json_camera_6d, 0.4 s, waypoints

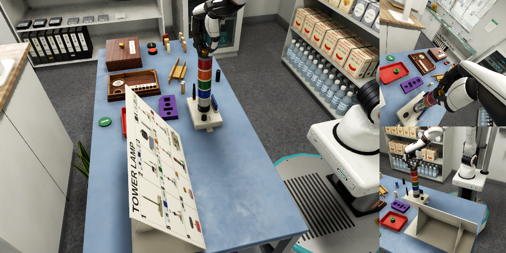R 53 -254 835, -1 67 74, -56 -62 55, 15, tips 18 48 176, 34 83 177, 9 85 178, -14 61 79, -31 60 72. Base. Camera 710, -2 -70 -71
{"arm": {"position": [0.053, -0.254, 0.835], "rotation": [-0.832, 0.410, -0.375, -0.555, -0.620, 0.554], "gripper": 0.015, "thumb": [0.018, 0.048, 0.176], "index": [0.034, 0.083, 0.177], "middle": [0.009, 0.085, 0.178], "ring": [-0.014, 0.061, 0.079], "little": [-0.031, 0.060, 0.072]}, "base": [0.000, 0.000, 0.000]}

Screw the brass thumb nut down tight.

{"arm": {"position": [0.050, -0.257, 0.831], "rotation": [-0.972, 0.184, -0.148, -0.236, -0.726, 0.646], "gripper": 0.000, "thumb": [0.032, 0.080, 0.164], "index": [0.031, 0.070, 0.173], "middle": [0.008, 0.071, 0.172], "ring": [-0.014, 0.061, 0.079], "little": [-0.030, 0.059, 0.073]}, "base": [0.000, 0.000, 0.000]}
